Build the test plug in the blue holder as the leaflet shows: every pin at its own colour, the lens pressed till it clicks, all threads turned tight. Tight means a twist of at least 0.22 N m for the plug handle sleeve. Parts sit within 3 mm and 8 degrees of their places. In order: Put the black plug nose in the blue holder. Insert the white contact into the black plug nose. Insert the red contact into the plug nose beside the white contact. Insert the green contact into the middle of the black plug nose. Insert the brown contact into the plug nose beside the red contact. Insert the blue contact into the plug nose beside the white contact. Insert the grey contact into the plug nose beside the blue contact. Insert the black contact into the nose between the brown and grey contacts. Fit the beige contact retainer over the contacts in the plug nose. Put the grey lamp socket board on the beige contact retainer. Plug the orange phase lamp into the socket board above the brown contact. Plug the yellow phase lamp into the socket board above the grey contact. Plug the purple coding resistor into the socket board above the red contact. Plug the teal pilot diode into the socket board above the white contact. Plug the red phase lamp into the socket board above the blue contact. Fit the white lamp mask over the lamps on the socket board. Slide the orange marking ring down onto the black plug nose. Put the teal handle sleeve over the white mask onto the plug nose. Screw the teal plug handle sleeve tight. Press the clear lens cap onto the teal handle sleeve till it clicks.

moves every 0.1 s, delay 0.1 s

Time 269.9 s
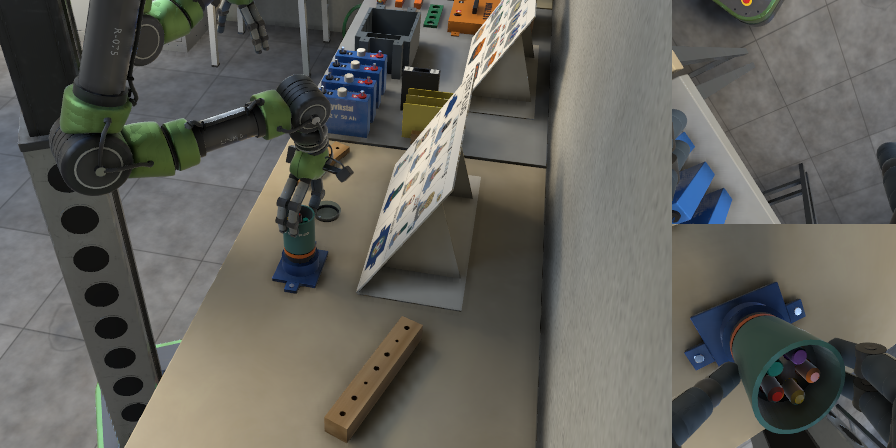C539 R487710505481591464458460419059t500461645i512537647m488537647e415647470 L447689654500600500427500569126t500575645i512426647m488426647e404653580

R497500500500464500500t500497500i500504500m500504500
R496500500500447500500t500493500i500508500m500508500
R495500500500436500500t500493500i500508500m500508500
R495500500500431500500
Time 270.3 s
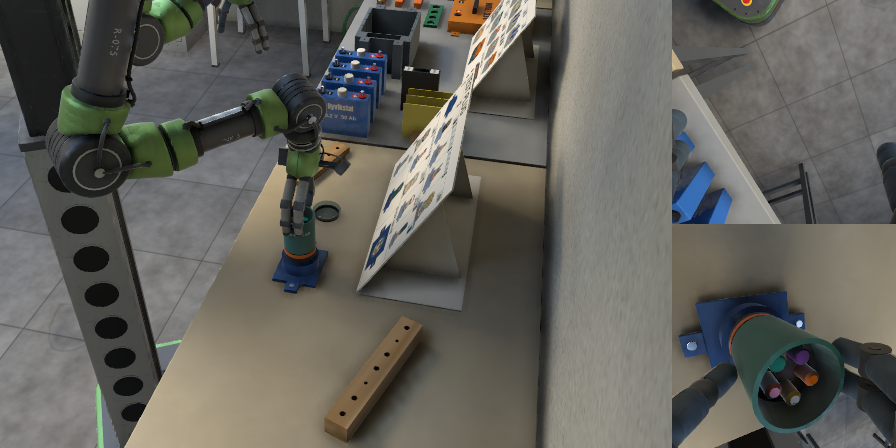C539 R487710505494591459487459410067t500457645i512541647m488541647e414647468 L447689654500600500427500569126t500575645i512426647m488426647e404653580

R495500499501429500500i500503500
R495500498501428500500
R496499497500428500500
R497499497500428500500
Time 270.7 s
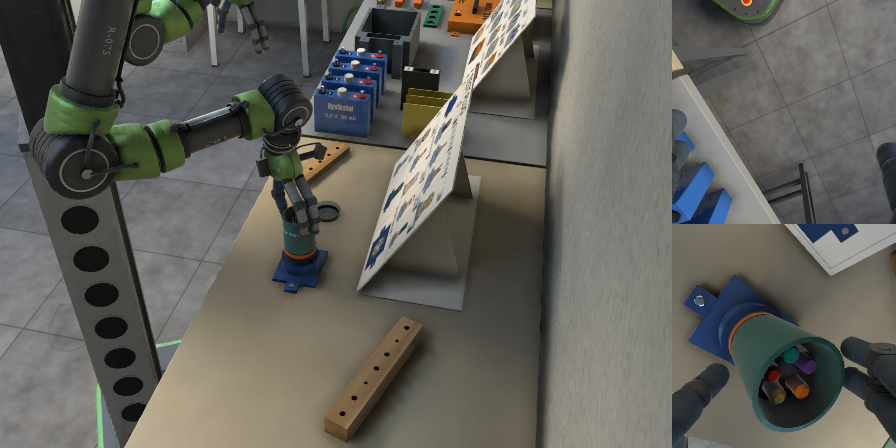C539 R486710505525591467554459427077t500453645i512547647m488547647e410644463 L447689654500600500427500569126t500575645i512426647m488426647e404653580

R498500497500428501500
R498500497500428501500
R499500496500428501500
R499500496500428500500
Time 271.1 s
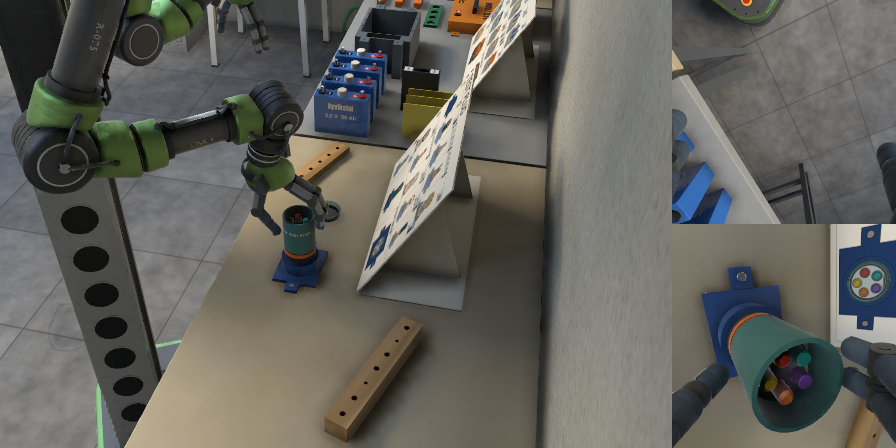C539 R486709504541591495590459488077t500452645i512547647m488547647e404642464 L447689654500600500427500569126t500575645i512426647m488426647e404653580

R500500496499428500500
R501500497499428500500
R502500497499427500500
R502500497499427501500
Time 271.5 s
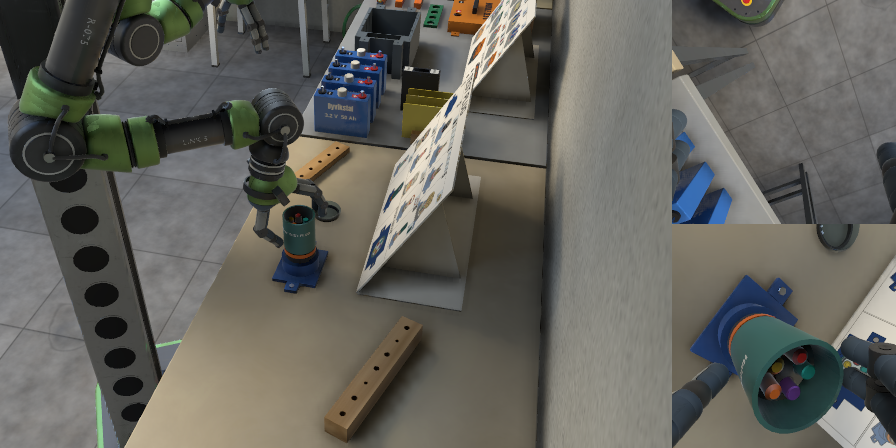C539 R486709504533591526571458557077t500452645i512547647m488547647e400641471 L447689654500600500427500569126t500575645i512426647m488426647e404653580

R502500497499427500500
R503500498499428500500
R503500498499428500500
R503500499499428500500
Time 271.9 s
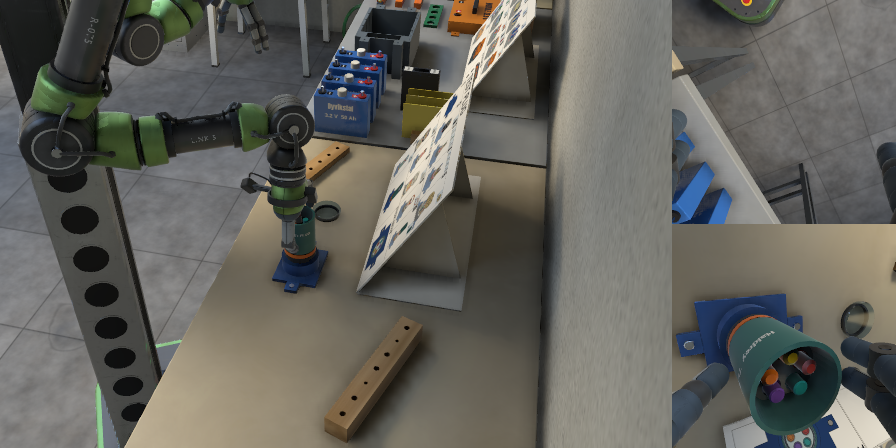C539 R487709504504591541508458591077t500452645i512547647m488547647e403643476 L447689654500600500427500569126t500575645i512426647m488426647e404653580

R504500500499428499500
R503500501499428499500
R503500502499428499500
R502500503500429500500
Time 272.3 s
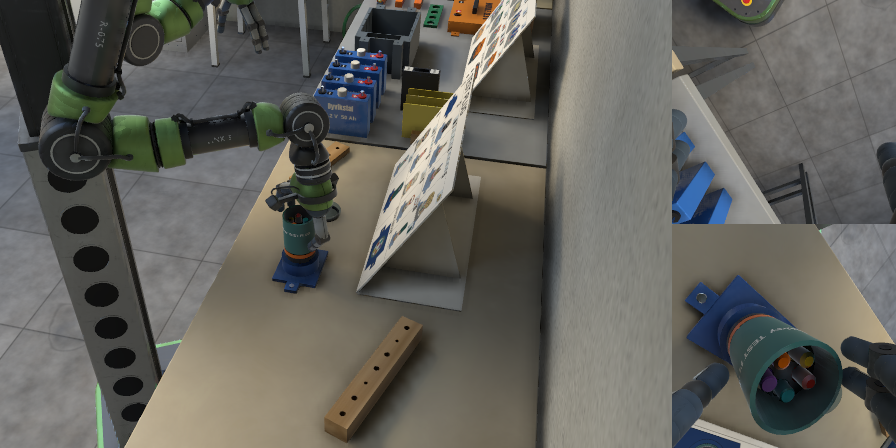C539 R487709504473591531440459569077t500452645i512547647m488547647e408646477 L447689654500600500427500569126t500575645i512426647m488426647e404653580

R502499503500438500500
R501500502500451500500
R500500501500469499500
hold
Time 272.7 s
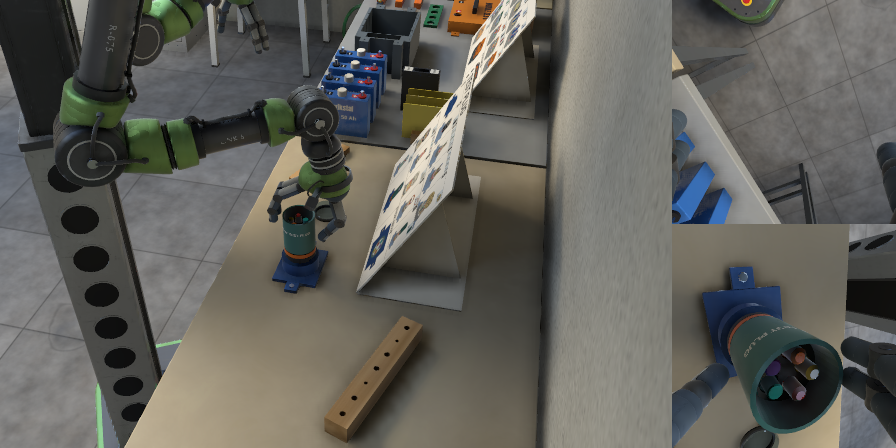C539 R488709504459591506410459513077t500452645i512547647m488547647e413648476 L447689654500600500427500569126t500575645i512426647m488426647e404653580

hold
hold
hold
hold
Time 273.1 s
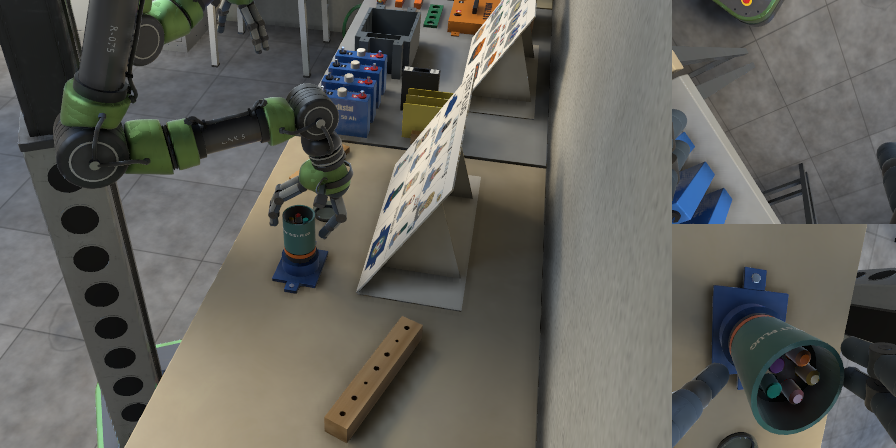C539 R488710504460591500409460500077t500452645i512547647m488547647e413648475 L447689654500600500427500569126t500575645i512426647m488426647e404653580

Rt500509500i500493499m500492499
R500499500500501500500t500512500i500489499m500489499
R500499499500502500500t500512500i500489500m500488500
R500500499500504500500t500502500i500499500m500499500
R499500499500510500500t500504499i500498500m500498500
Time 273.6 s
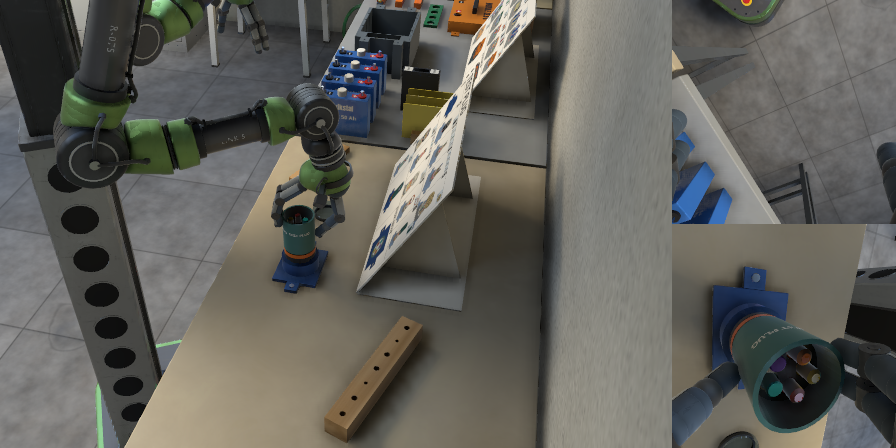C539 R488709504460591501409460501060t500461646i512539647m488538646e413648475 L447689654500600500427500569126t500575645i512426647m488426647e404653580

R499500498500519500500t500509498i500494499m500494499
R499500497500536500500t500512498i500491499m500491499
R498500496500553500500
R497499496500564500500t500514498i500489499m500489499
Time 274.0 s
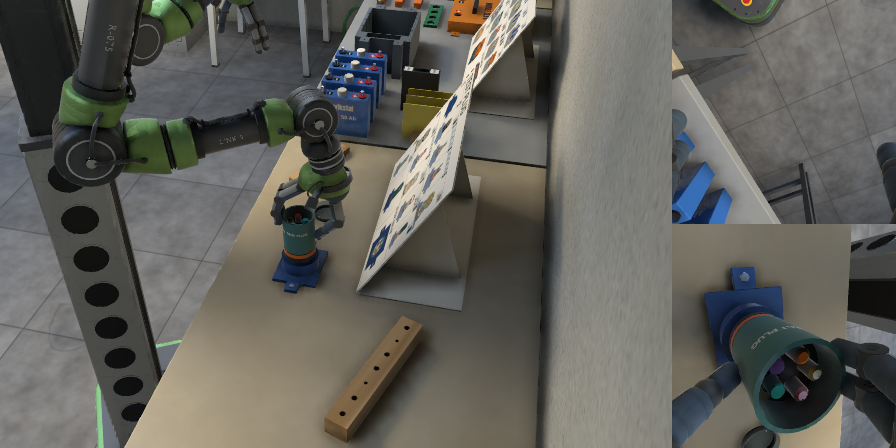C539 R488710504461591511412459525058t500463645i512538646m488537646e412648476 L447689654500600500427500569126t500575645i512426647m488426647e404653580

R496499496500569500500
R495500496500571500500
R495500497500572500500
R495500498500572501500
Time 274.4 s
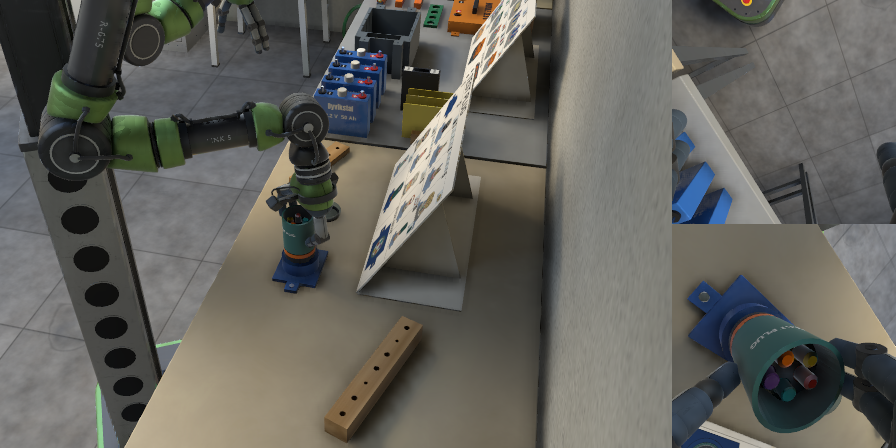C539 R487710504480591535453459579057t500462645i512537646m488536646e407646477 L447689654500600500427500569126t500575645i512426647m488426647e404653580

R495500499500572501500
R494500500501572501500
R495500501500572500500
R495500501500572500500
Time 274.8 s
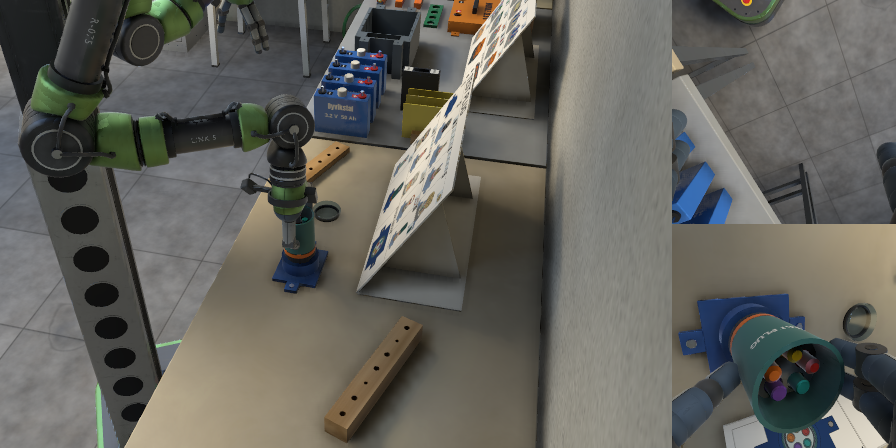C539 R487710503512591539525459588057t500462645i512537647m488537646e402643476 L447689654500600500427500569126t500575645i512426647m488426647e404653580

R496500502500572500500
R496500503501572500500
R497500504501572500500
R498500504501572500500
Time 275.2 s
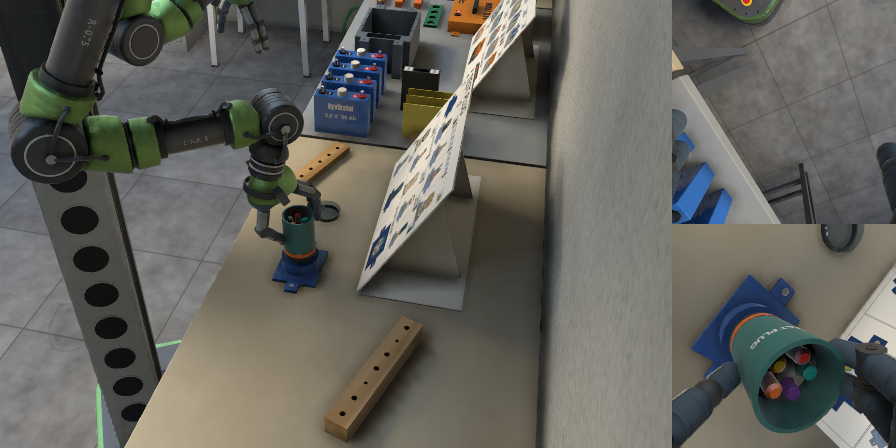C539 R486710504537591519580459544057t500462645i512537647m488537646e401641469 L447689654500600500427500569126t500575645i512426647m488426647e404653580

R499500504501572500500
R500500504501572500500
R501500504501572500500
R502500504501572500500
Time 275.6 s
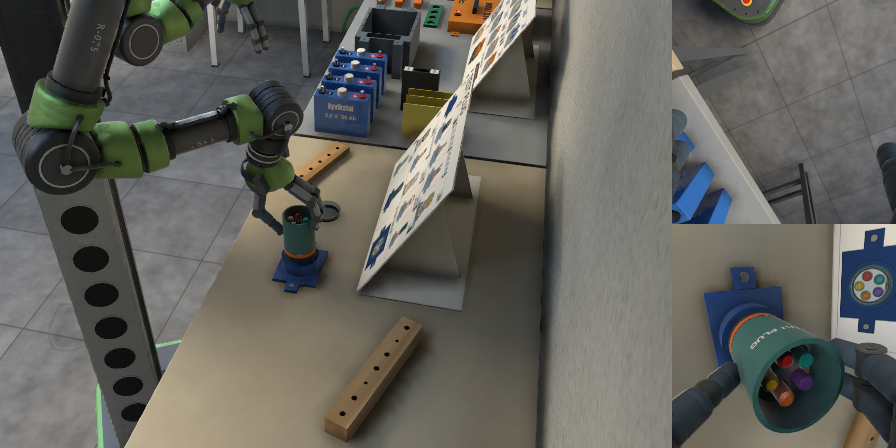C539 R486710505539591487587459473057t500462645i512537647m488537647e405642463 L447689654500600500427500569126t500575645i512426647m488426647e404653580

R502500504501572500500
R503500503501572500500
R504499502500572500500
R504500501500572500500
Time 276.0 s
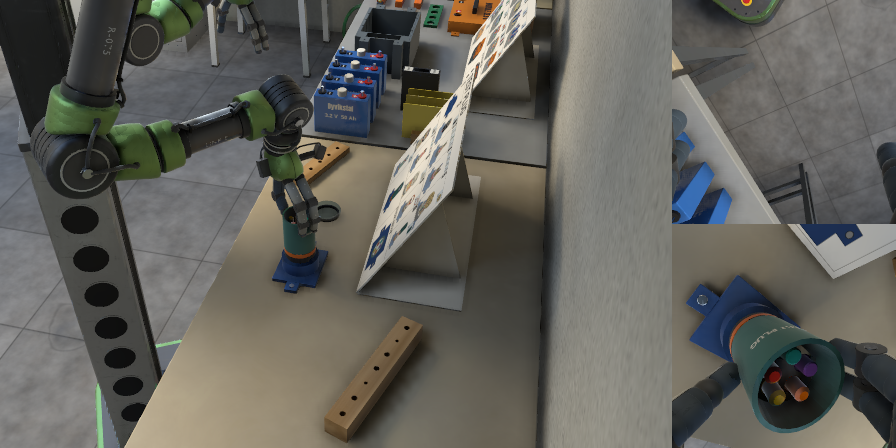C539 R486710505518591463541459418057t500462645i512537647m488536647e411645464 L447689654500600500427500569126t500575645i512426647m488426647e404653580

R504500500500570499500
R503500500500561499500
R503500500500549499500
R502500500500532500500
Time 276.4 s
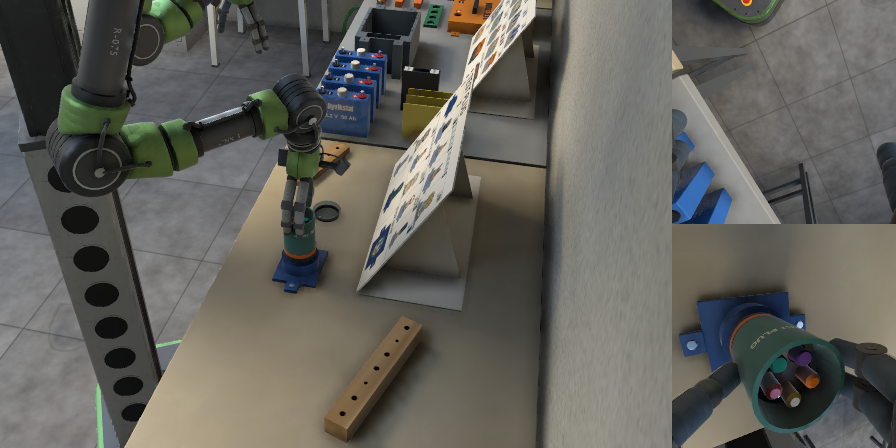C539 R487710505488591461475459412057t500463645i512537647m488537646e414647468 L447689654500600500427500569126t500575645i512426647m488426647e404653580

hold
hold
hold
hold
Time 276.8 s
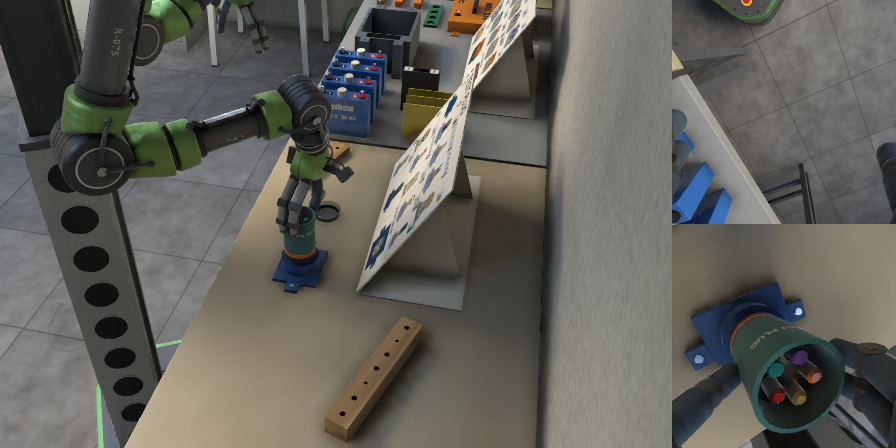C539 R487710505480591464457459419057t500463645i512537647m488537646e415648470 L447689654500600500427500569126t500575645i512426647m488426647e404653580

hold
R499499499500499500500t500507499i500495499m500495499
R499499499500497500500t500499500i500499500m500499500
R499500500500491500500t500498500i500501500m500501500
R498500500500481500500t500498500i500503500m500503500
R497500500500464500500t500497500i500504500m500504500
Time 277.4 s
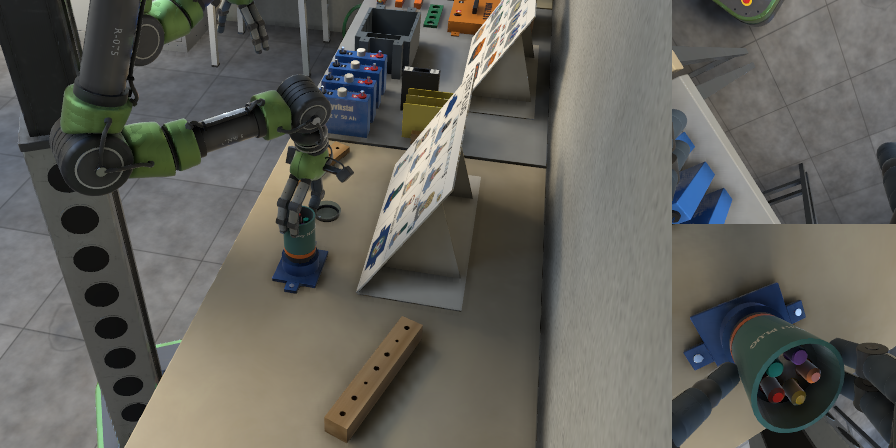C539 R487710505482591464460459418060t500461645i512538647m488537647e415647470 L447689654500600500427500569126t500575645i512426647m488426647e404653580

R496500500500448500500t500493500i500508500m500508500
R495499500500437500500t500492500i500507500m500508500
R495500500500432500500
R495499499500430500500
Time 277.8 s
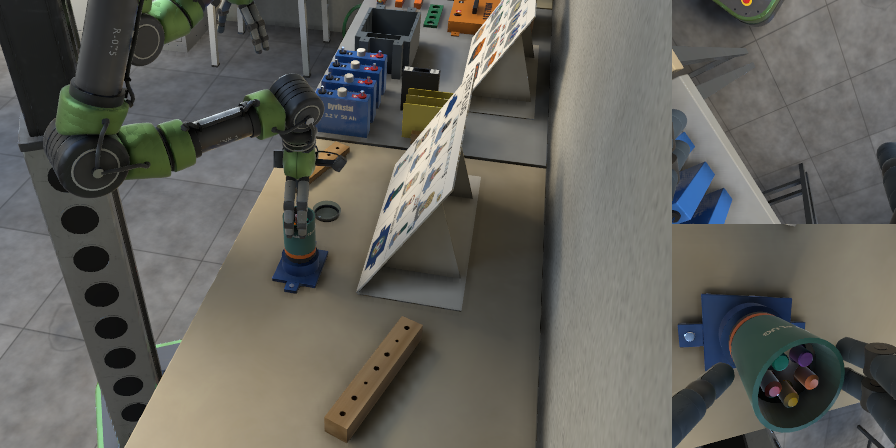C539 R487710505501591459504459409073t500455645i512545647m488544647e413646467 L447689654500600500427500569126t500575645i512426647m488426647e404653580

R495500498500429500500m500501500
R496500497501429500500
R497500497501429500500
R498500497500429501500
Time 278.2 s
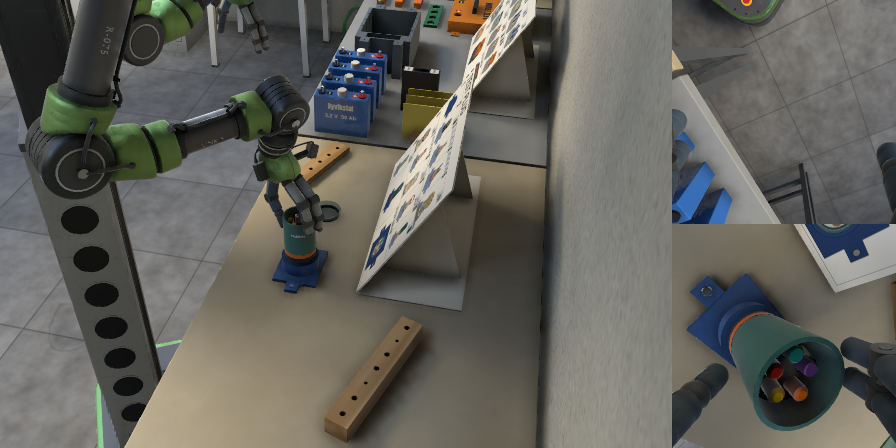C539 R486710504530591472567459438078t500452645i512547647m488547647e409643463 L447689654500600500427500569126t500575645i512426647m488426647e404653580

R498500497500428501500
R499500496500428501500
R499500496500428500500
R500500496500429500500
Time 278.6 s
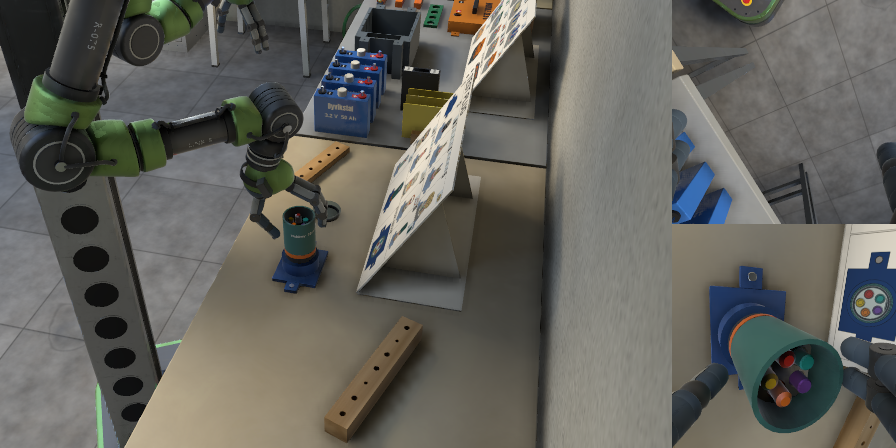C539 R486710504541591502591459505078t500452645i512547647m488547647e403641465 L447689654500600500427500569126t500575645i512426647m488426647e404653580

R501500497499429500500
R502500497499429500500
R502500497499428500500
R503500497499428500500
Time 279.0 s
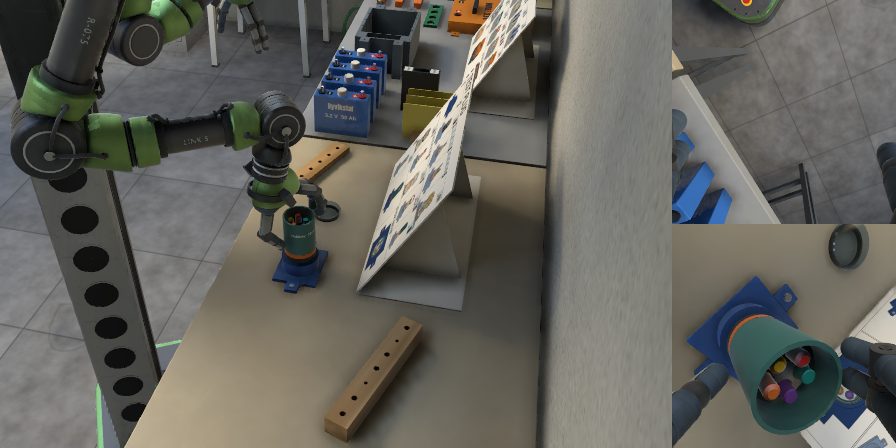C539 R487710504528591531560458568078t500452645i512547647m488547647e400641472 L447689654500600500427500569126t500575645i512426647m488426647e404653580

R503500497499428500500
R503500499499429500500
R503500499499429500500
R503500500499429500500
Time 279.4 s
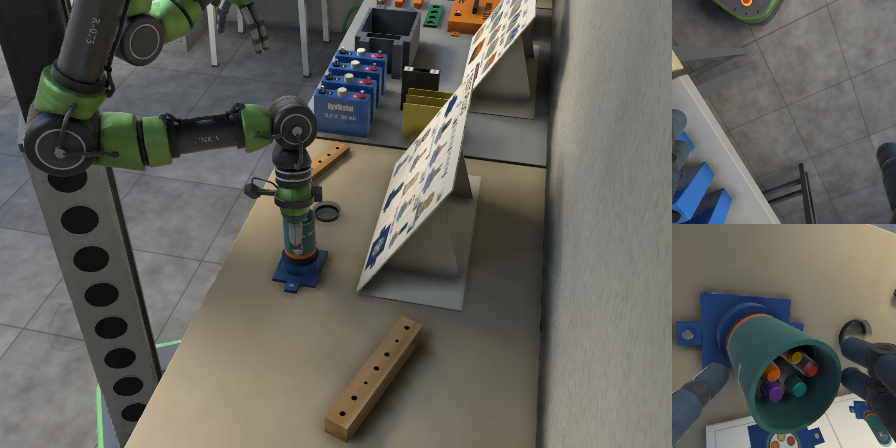C539 R487710504497591542493458591078t500452645i512547647m488547647e404644477 L447689654500600500427500569126t500575645i512426647m488426647e404653580

R503500501499430500500
R503500501499439499500
R502500501500451499500
R501499500500469499500
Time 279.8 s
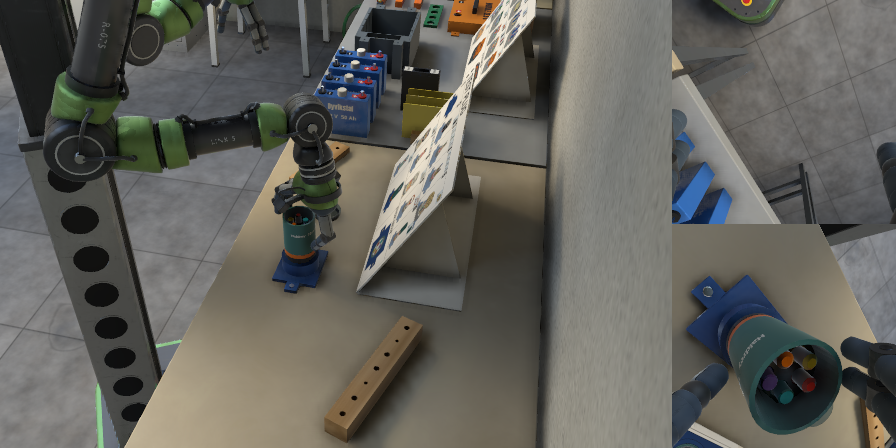C539 R488710504469591527432459561078t500452645i512547647m488547647e410647477 L447689654500600500427500569126t500575645i512426647m488426647e404653580

R500499500
R499500500500494500500
R499500500
hold
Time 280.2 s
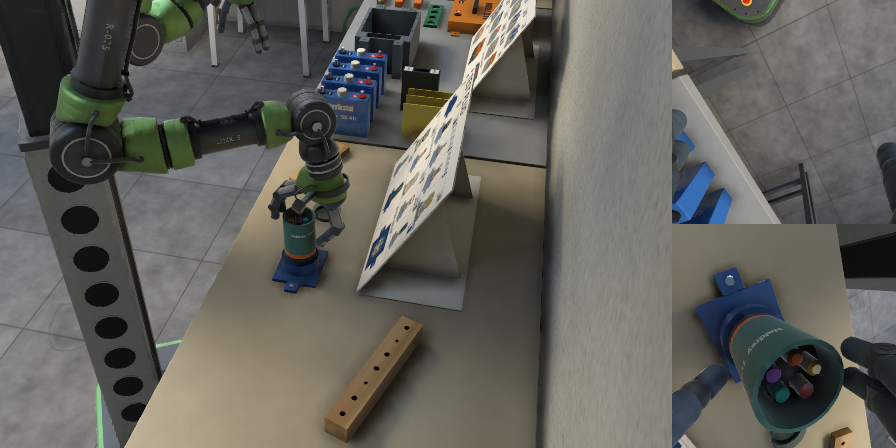C539 R488710504464591518418459541078t500452645i512547647m488547647e411647477 L447689654500600500427500569126t500575645i512426647m488426647e404653580

hold
Rt500509501i500492500m500492500
R499500500500501500500t500513501i500488500m500488500
R499500500500502500500t500512500i500488500m500488500
R499499499500504500500t500502500i500499500m500499500
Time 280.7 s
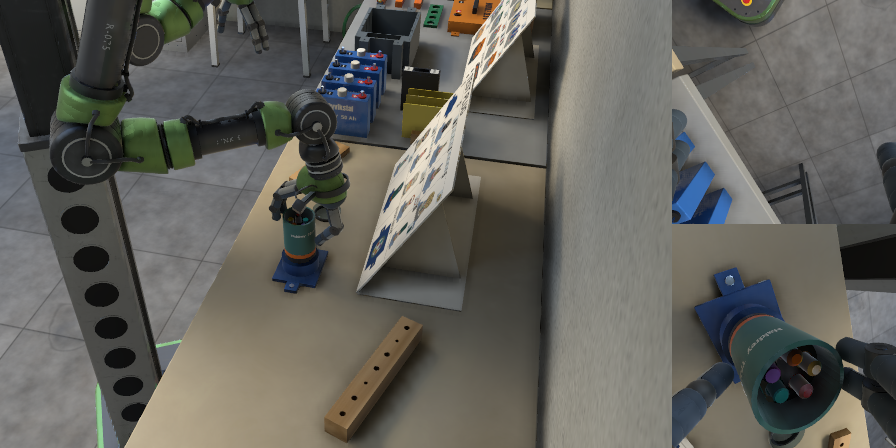C539 R488710504463591518418459540066t500459646i512541647m488541647e411647477 L447689654500600500427500569126t500575645i512426647m488426647e404653580

R499499499500511500500t500504499i500498500m500498500
R499499498500520500500t500510498i500494499m500494499
R498500498500537500500t500512498i500492499m500491499
R497500497500553500500t500514497i500489498m500488498
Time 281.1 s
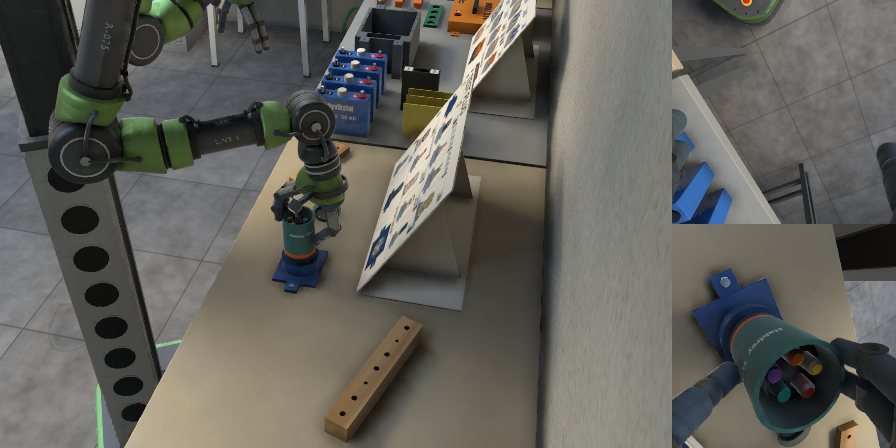C539 R488710504466591522423459549060t500462645i512538647m488538647e410647477 L447689654500600500427500569126t500575645i512426647m488426647e404653580

R496500497500564500500t500514498
R495499498500569500500
R495499498500571500500
R495499499500572500500i500490499
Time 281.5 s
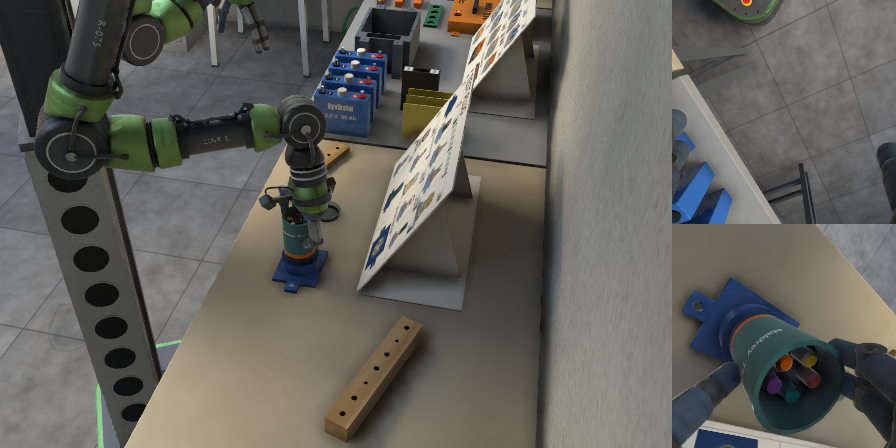C539 R487710503486591538467459585058t500462645i512537646m488537646e406645477 L447689654500600500427500569126t500575645i512426647m488426647e404653580

R495500500500573500500
R495500501500573500500
R496500502501573501500
R496500503501572501500
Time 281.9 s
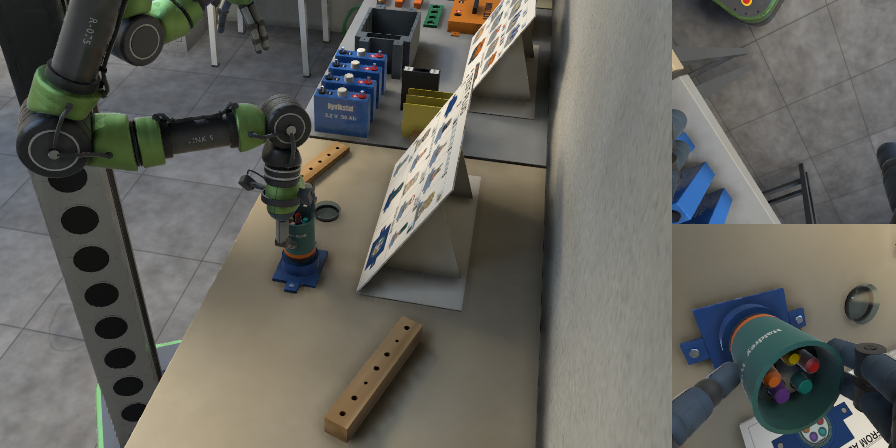C539 R486710504518591536538459583057t500462645i512536646m488537646e401642473 L447689654500600500427500569126t500575645i512426647m488426647e404653580

R497499503501572500500
R498499504500572500500
R498500504501573500500
R499500504501573500500
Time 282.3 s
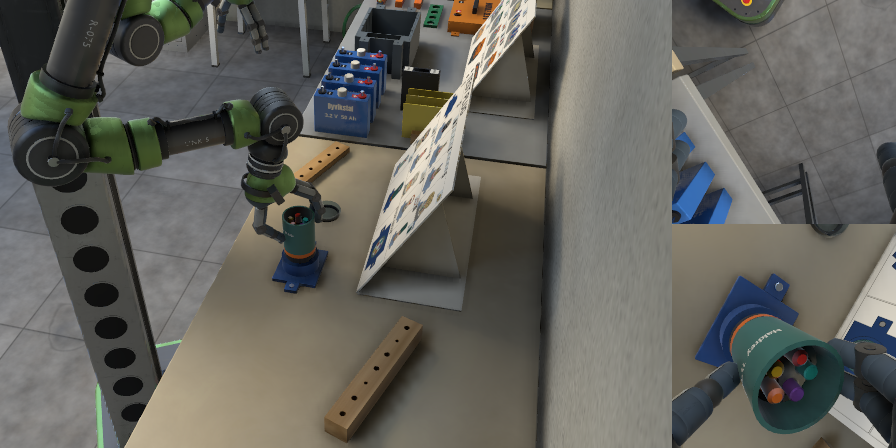C539 R486710504539591513586459530057t500462645i512536646m488537646e402641466 L447689654500600500427500569126t500575645i512426647m488426647e404653580

R500500504501573500500
R501500504501573500500
R502500504500573500500
R503499503500573500500
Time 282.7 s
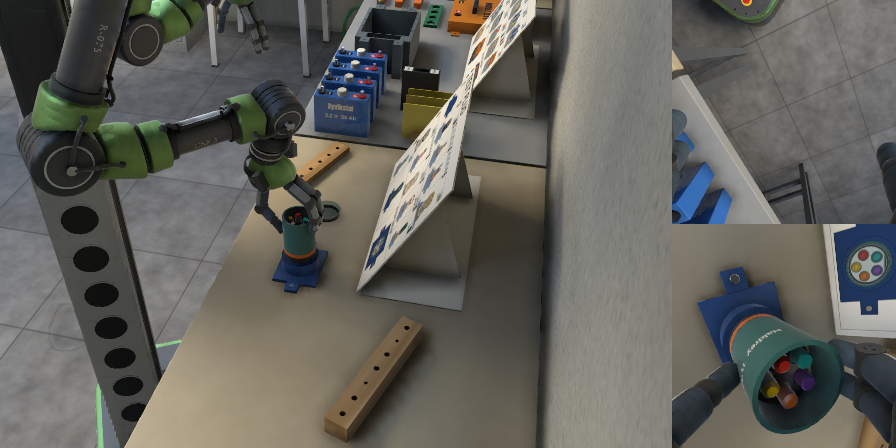C539 R486710505536591481581459458057t500462645i512537646m488537646e408643463 L447689654500600500427500569126t500575645i512426647m488426647e404653580

R503499502500573500500
R504500502500571499500
R503500501500562499500
R502500500500552499500
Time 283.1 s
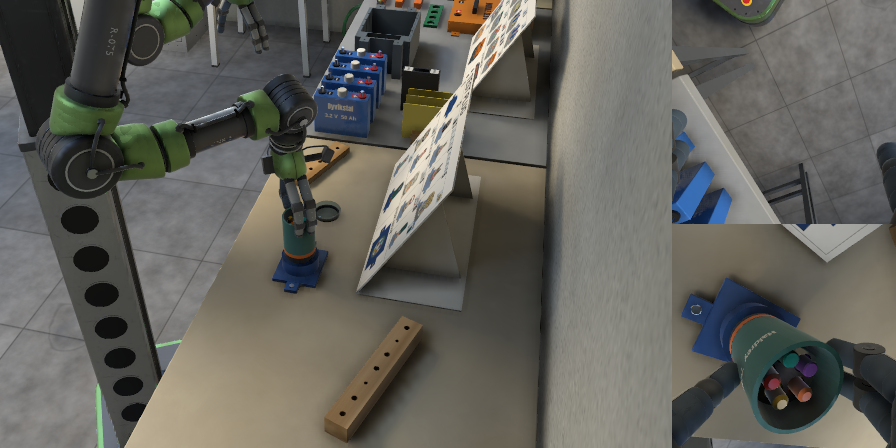C539 R487710505511591461526459413056t500463645i512536647m488537646e413646466 L447689654500600500427500569126t500575645i512426647m488426647e404653580

R502500499500543499500
R500500499500538499500
R500500499499533499500
R500500499499527499500
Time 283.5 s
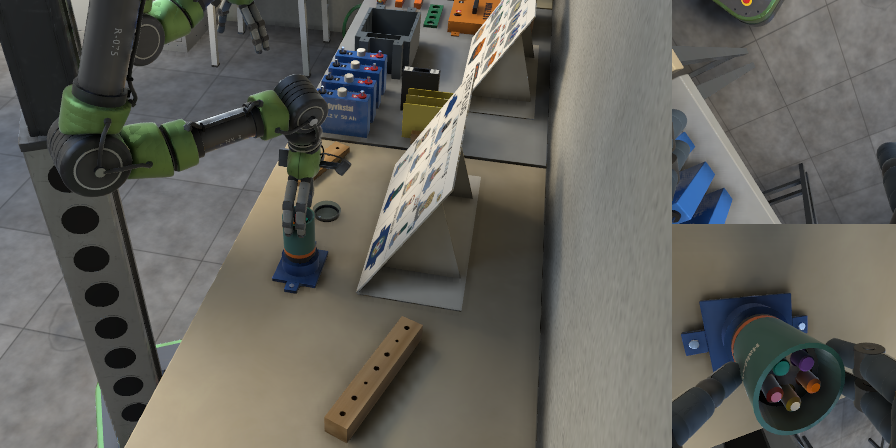C539 R487710505490592461479460411056t500464645i512536647m488537646e414647469 L447689654500600500427500569126t500575645i512426647m488426647e404653580

R501500499499518499500
hold
R500500498498505500500
R500500499
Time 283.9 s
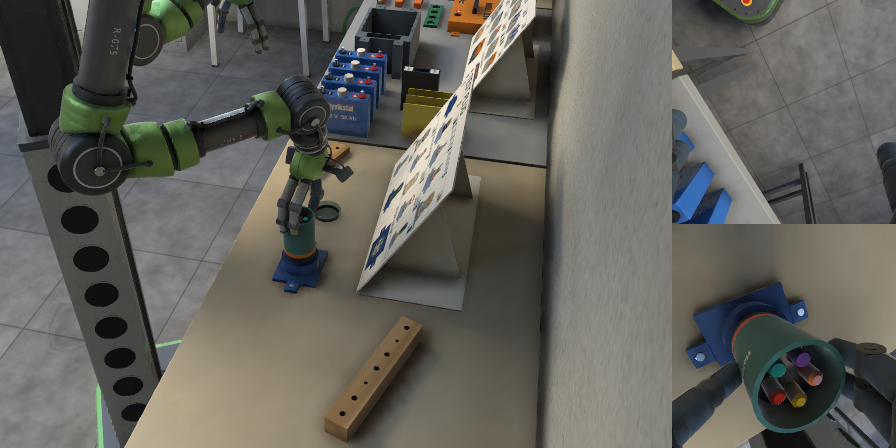C539 R487710505482592465459461418056t500464645i512537647m488537646e414647470 L447689654500600500427500569126t500575645i512426647m488426647e404653580

hold
R499500499499501500500
hold
hold
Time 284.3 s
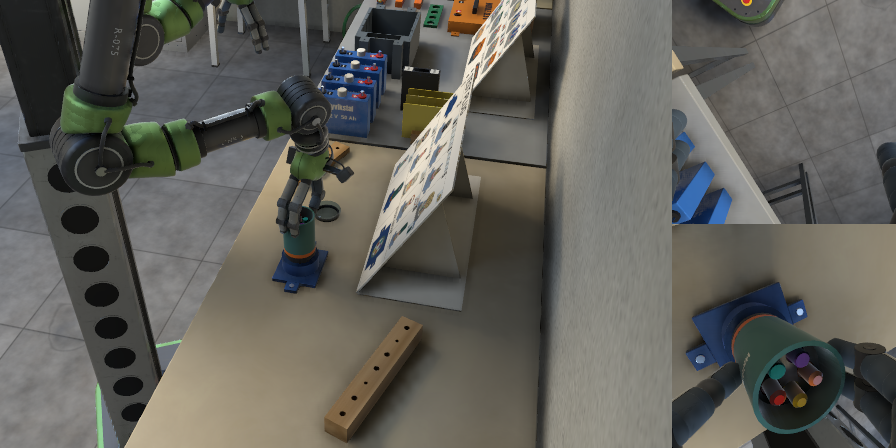C539 R487710505481592465458460419056t500464645i512537647m488537646e415648470 L447689654500600500427500569126t500575645i512426647m488426647e404653580

hold
Rt500509499i500492499m500491499
R499500499499500500500t500507499i500494499m500493499
R499500499499497500500t500506500i500495499m500494499
R499500499499495500500t500505500i500496499m500495499
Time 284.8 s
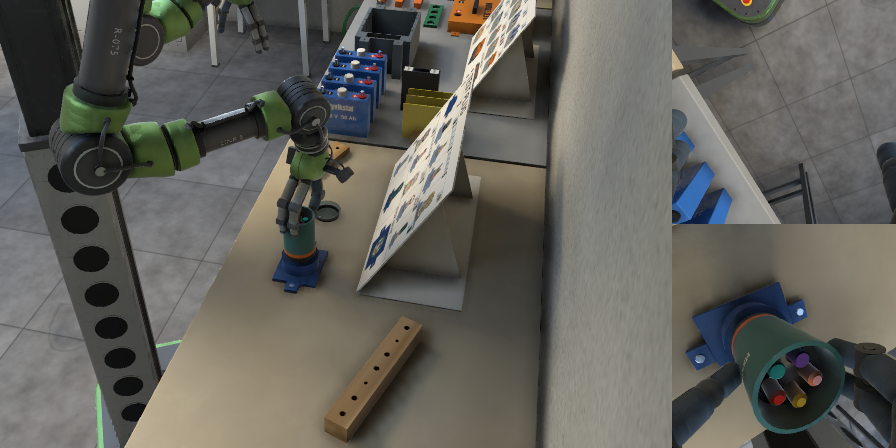C539 R487710505481592465458460418057t500463645i512537647m488537647e414647470 L447689654500600500427500569126t500575645i512426647m488426647e404653580

R499500500499493500500t500504500
R499500500499493500500i500497499m500496499
R499500500499494500500t500504500m500496500
Rm500497500
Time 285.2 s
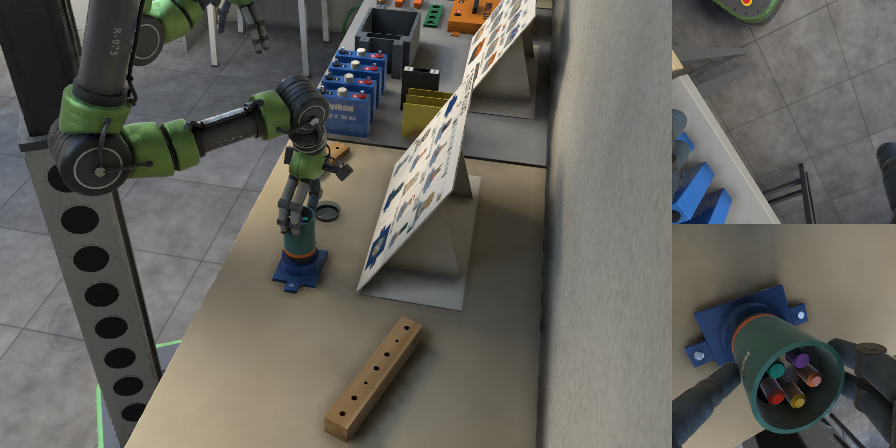C539 R487710505484592463464460416057t500462645i512537646m488537646e414647469 L447689654500600500427500569126t500575645i512426647m488426647e404653580

Ri500497500
Rt500503500
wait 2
Rt500502500i500499500m500498500
Rt500501500i500501500m500500501
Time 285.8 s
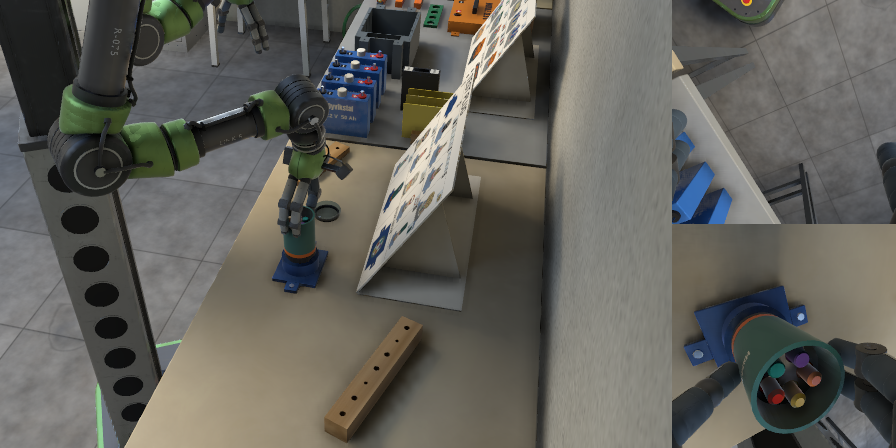C539 R487710506485592463466460415058t500462645i512537647m488538647e414647469 L447689654500600500427500569126t500575645i512426647m488426647e404653580

Rt500498500i500502500m500502500
Rt500497500i500503500m500503500
Rt500495500i500503500m500504499
Rt500492500i500508500m500507500
